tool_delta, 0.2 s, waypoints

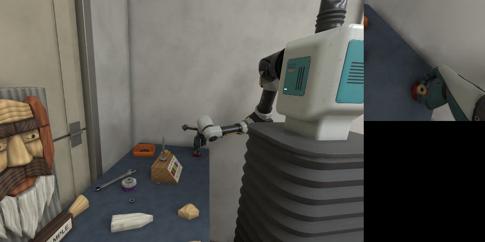R 106 408 978, 0 100 1, -4 -1 100, 24, tips 15 27 124, 24 67 125, 7 66 125, -10 42 58, -22 41 52. Base. Camera 1275, 1 23 97, 100 -4 0

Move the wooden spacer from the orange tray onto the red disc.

R500500500501499499497t500501500i500499500m500499500r500500500l500500500 B500500500
